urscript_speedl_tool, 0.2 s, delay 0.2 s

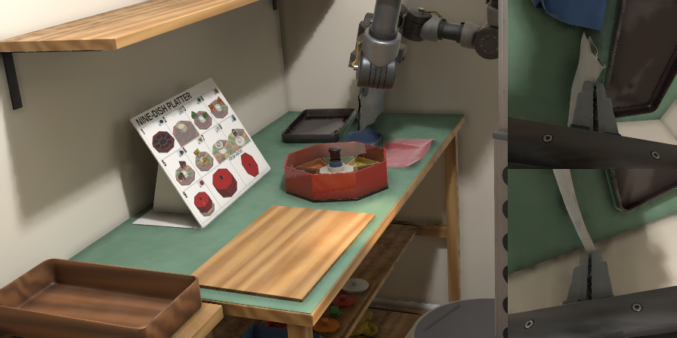R 357 562 2511, -19 95 23, -87 -28 41, 2. L 278 563 2349, -20 95 23, -86 -28 42, 2. Base. Camera 695, -3 31 95, 99 10 0

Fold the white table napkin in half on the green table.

speedl(in_tool([-0.002, 0.011, 0.001, 0.00, 0.00, 0.00]), a=5) # right
rq_move(248) # right
speedl(in_tool([-0.002, 0.011, 0.000, 0.00, 0.00, 0.00]), a=5) # left
rq_move(248) # left
set_base([0.000, 0.000, 0.00])
